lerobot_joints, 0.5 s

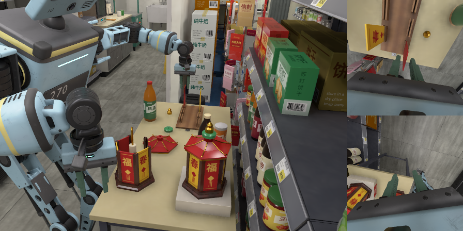R joints 105 68 -74 104 -91 99 90, 468 -393 241, 0 0 -100, -80 -60 0, 39. L joints 130 89 -118 92 90 -78 103, 393 598 141, 2 0 -100, -99 -17 -2, 25. Torso joints 441. Base. Camera 810 -840 701, -28 85 -44, 95 32 2
{"right_j1.pos": 105.3, "right_j2.pos": 67.7, "right_j3.pos": -74.5, "right_j4.pos": 104.5, "right_j5.pos": -90.5, "right_j6.pos": 99.0, "right_j7.pos": 89.6, "right_grip.pos": 36, "left_j1.pos": 129.9, "left_j2.pos": 89.1, "left_j3.pos": -118.5, "left_j4.pos": 92.4, "left_j5.pos": 89.5, "left_j6.pos": -77.8, "left_j7.pos": 103.1, "left_grip.pos": 23, "t1.pos": 441.1, "forward.pos": 0.0, "left.pos": 0.0, "turn_left.pos": 0.0}

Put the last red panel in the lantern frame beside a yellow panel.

{"right_j1.pos": 105.3, "right_j2.pos": 67.7, "right_j3.pos": -74.5, "right_j4.pos": 104.5, "right_j5.pos": -90.5, "right_j6.pos": 99.0, "right_j7.pos": 89.6, "right_grip.pos": 36, "left_j1.pos": 129.9, "left_j2.pos": 89.2, "left_j3.pos": -118.5, "left_j4.pos": 92.4, "left_j5.pos": 89.5, "left_j6.pos": -77.8, "left_j7.pos": 103.1, "left_grip.pos": 0, "t1.pos": 441.1, "forward.pos": -0.1, "left.pos": 0.0, "turn_left.pos": 0.0}
